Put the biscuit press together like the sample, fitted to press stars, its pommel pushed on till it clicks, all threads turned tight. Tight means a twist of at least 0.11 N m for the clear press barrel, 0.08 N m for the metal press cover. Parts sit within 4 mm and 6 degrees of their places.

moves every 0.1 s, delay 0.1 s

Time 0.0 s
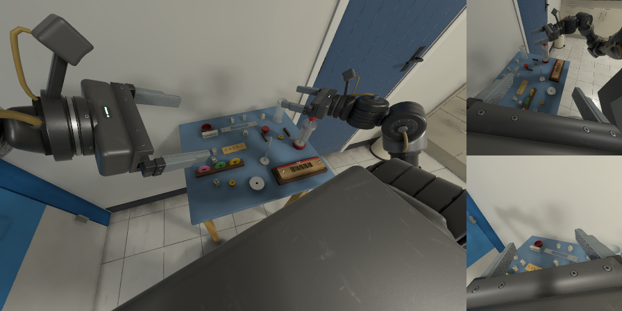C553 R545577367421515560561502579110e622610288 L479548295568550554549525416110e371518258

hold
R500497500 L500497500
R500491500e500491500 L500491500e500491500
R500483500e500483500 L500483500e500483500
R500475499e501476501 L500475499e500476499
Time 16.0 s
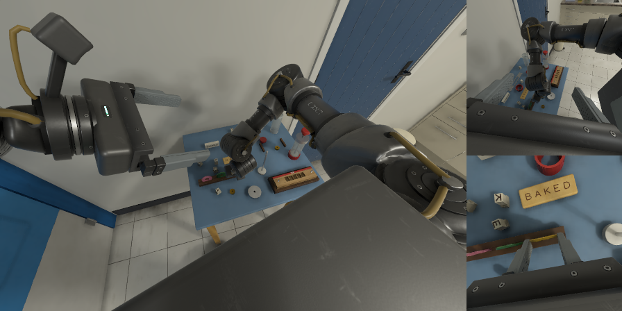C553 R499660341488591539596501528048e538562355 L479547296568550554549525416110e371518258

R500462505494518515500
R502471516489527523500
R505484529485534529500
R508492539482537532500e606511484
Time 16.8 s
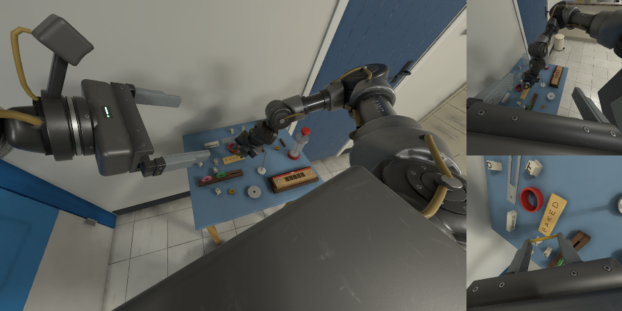C553 R502647364452584524559551437048e592561347 L479548296568550554549525416110e371518258

R507504543469534529500
R507510538467533527500
R506515530467529524500
R503518519470524521500e499522496
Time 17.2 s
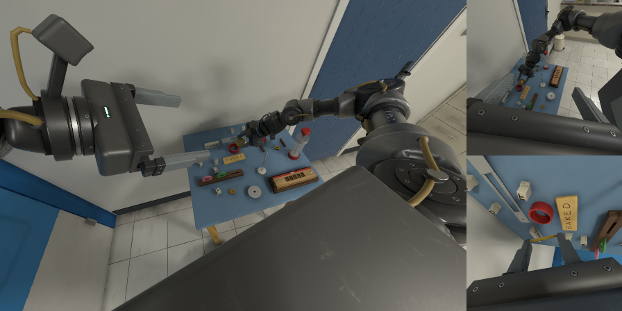C553 R504650379432572516507527404048e599568342 L479548295568550554549525416110e371518258

R501518510476518516500e497520497 L499500499
R500515503484512510500e497515498
R500509500491506506500
R500504500
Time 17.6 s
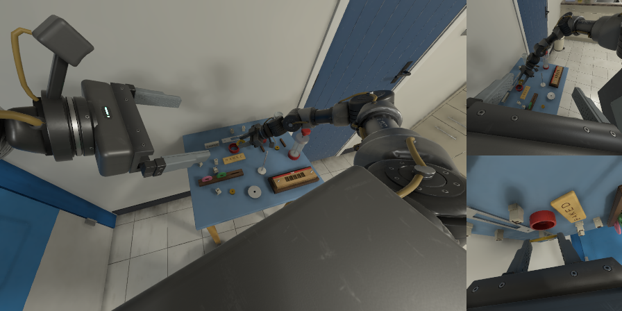C553 R505656382424563511486501401048e599575341 L479548295568550554549525416110e371518258

R500501500
hold
hold
R490507501
R481514503
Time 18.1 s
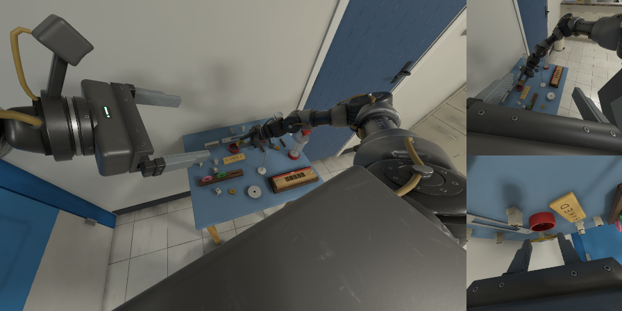C553 R505656382423563511486501401048e598576342 L479548295568550554549525416110e371518258

R478516503
R482513503
R487508502
R491505501
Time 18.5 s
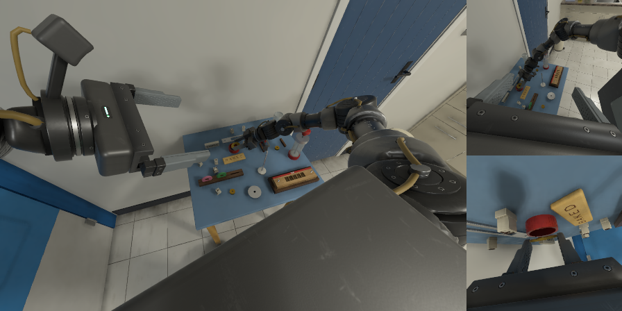C553 R497662383423563511486500401048e591580344 L479548295568550554549525416110e371518257

R495502501
R498501500
hold
hold
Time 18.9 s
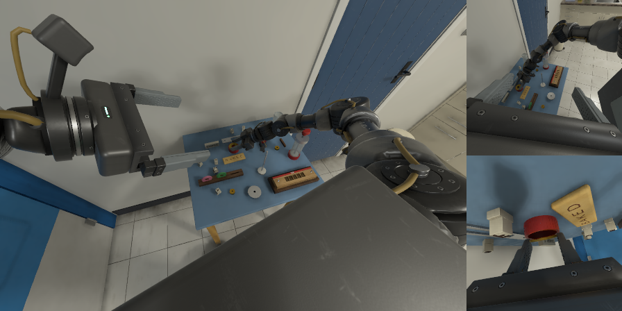C553 R495663383423563511486501401048e589581344 L479548295568550554549525416110e371518258

R500500500500501500514
hold
R500499499500500500500
hold
R500500500
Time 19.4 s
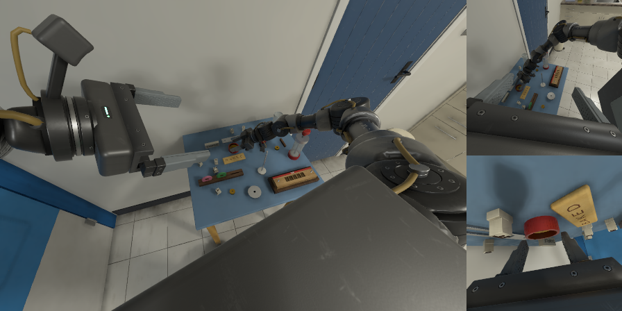C553 R495663383423563512485501401062e589581344 L479548295568550554549525416110e371518258

hold
R501496500
R503488499
R509477502503498497500
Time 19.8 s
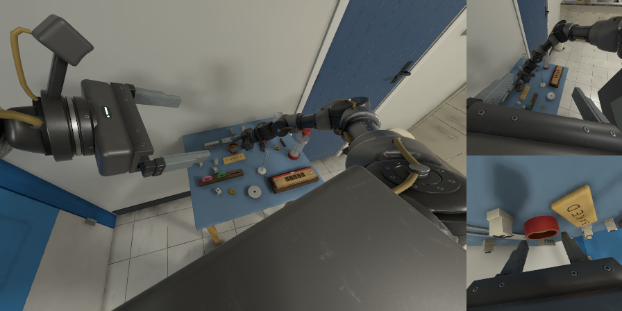C553 R495662383423563512486501401062e590580344 L479548295568550554549525416110e371518258

R518467506507494493500
R528461513513486487500
R540462520519477480500e507452507
R547464527522469475508
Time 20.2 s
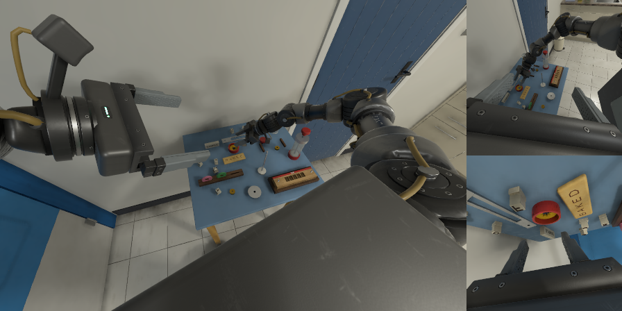C553 R503649387430570511499514401062e596566345 L479548295568550554549525416110e371518258

R551465530522464472500
R554469532520461472500
R558474533518459472500
R561481534514457472500
